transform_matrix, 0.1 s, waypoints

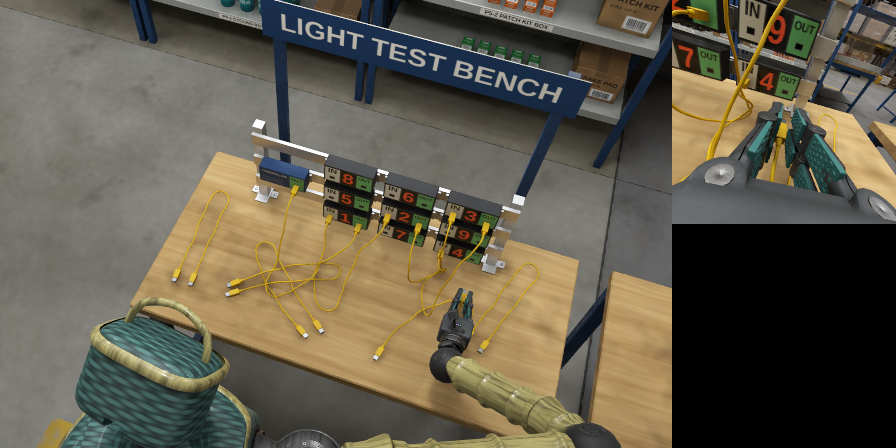R 671 -565 933, 94 -21 -27, -22 -98 -1, 15. Base. Camera -191 -264 2591, 54 4 -84, 11 -99 3
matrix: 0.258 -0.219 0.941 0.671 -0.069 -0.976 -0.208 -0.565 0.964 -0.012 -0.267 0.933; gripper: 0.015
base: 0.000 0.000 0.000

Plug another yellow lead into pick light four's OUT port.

matrix: 0.284 -0.219 0.934 0.718 -0.071 -0.976 -0.207 -0.574 0.956 -0.008 -0.293 0.932; gripper: 0.006
base: 0.000 0.000 0.001
